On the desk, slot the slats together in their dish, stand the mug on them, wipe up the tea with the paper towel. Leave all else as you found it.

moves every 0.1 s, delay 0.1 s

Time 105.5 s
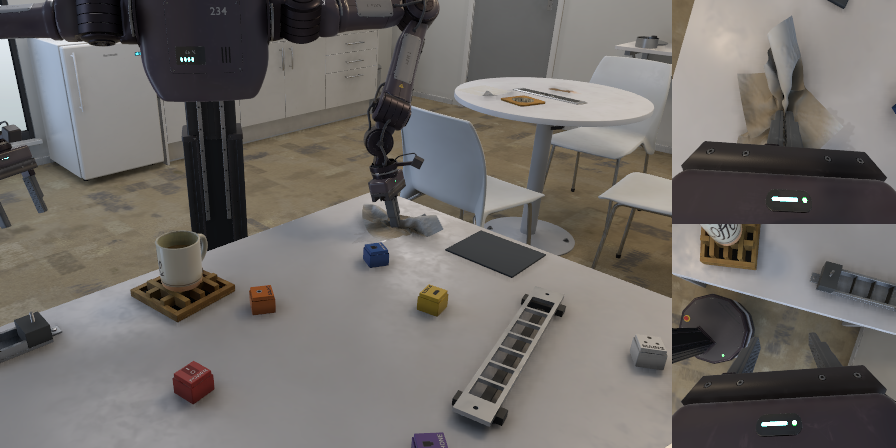C525 R355615510531594485456500410070e297535584 L538654592524596488455500410003e552532646

L470501508
L469501501
L469501495
L471501489
L473501483
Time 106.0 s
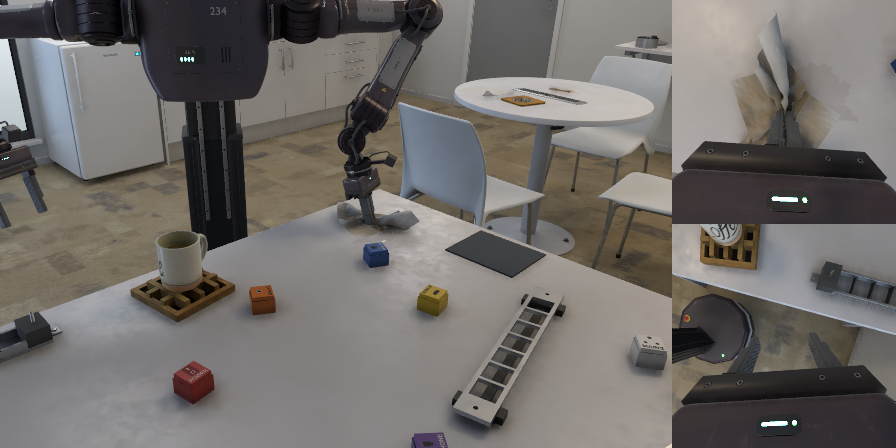C525 R355615510531594485456500410070e297535583 L523654592524596489455500410003e554536637

L478501478
L482500474e502516456
L486496472e500512459
L490489473e498508467
L492478479500501500500e498501478
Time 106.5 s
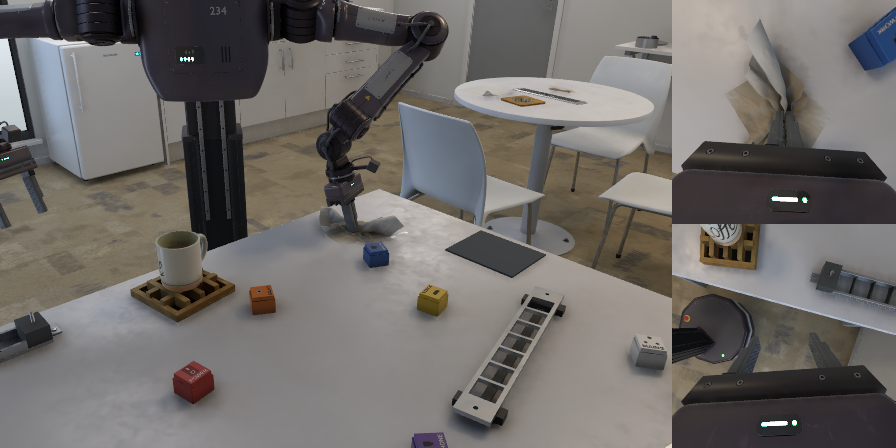C525 R355615510531594485456500410070e297535584 L513652578523597489455500411003e555544617

L492468483500502500500e499495483
L491465482500508500500
L489468478500514500500
L488477477500517500500
L489485479500518499500
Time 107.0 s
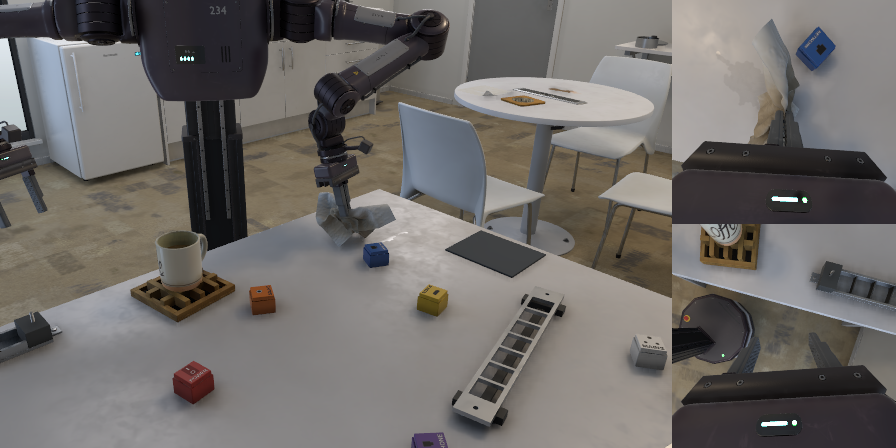C525 R355615510531594485456500410070e297535584 L508635567520597484439500421003e554541610

L490490481500518500500
L490493482500518500500
L491494483499519500500
L491495483499519500500
L491495483500518500500
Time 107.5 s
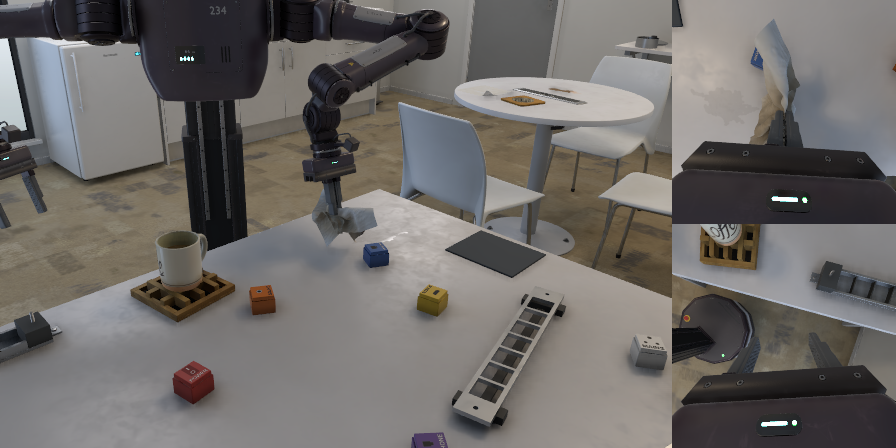C525 R355615510531594485456500410070e297535584 L502631556514597478415500447003e554540606

L490495483500518500500
L491495484500518500500e500496493
L491495486500517501500e499494494
L493496490500512501500e499496495
L496498495500507500500e499501496
